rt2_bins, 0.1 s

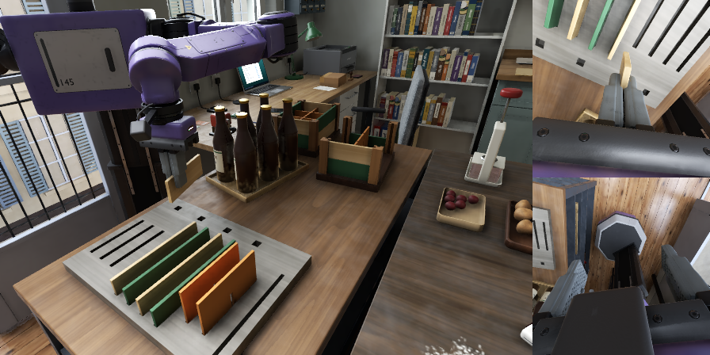R 401 -240 412, 0 0 -100, -35 -94 0, 94. L 475 240 157, 0 -1 -100, -43 -90 1, 6. Base. Camera 1026 356 446, -87 9 -48, 13 99 -4

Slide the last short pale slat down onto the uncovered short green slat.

0 128 128 128 128 128 128 0 123 146 129 128 128 139 255 128 128 128
